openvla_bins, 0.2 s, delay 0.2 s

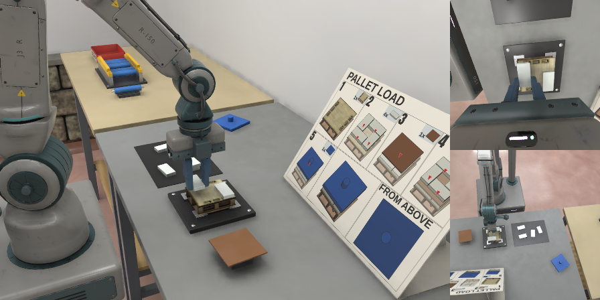R -59 67 919, 0 89 46, 91 -19 36, 25. Base. Camera 552, 0 -89 -46

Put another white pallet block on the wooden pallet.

128 129 128 128 128 128 35 128 128 128
